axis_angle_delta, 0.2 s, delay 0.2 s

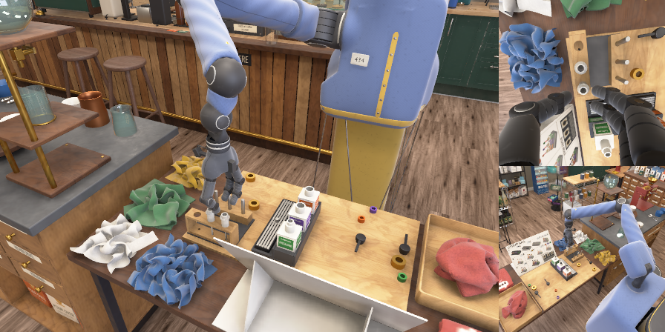R 856 -246 178, 0 0 -100, -98 18 0, 32, tips 0 -28 177, 15 26 178, -15 27 178. Base. Camera 1486 166 803, -74 -38 -56, -45 89 -1

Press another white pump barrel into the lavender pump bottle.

position: 0.0 0.1 -1.3; rotation: -0.89 -0.45 0.09 0.1; gripper: 3.3; index: 0.0 0.0 0.0; middle: 0.0 0.0 0.0
base: 0.0 0.0 0.0
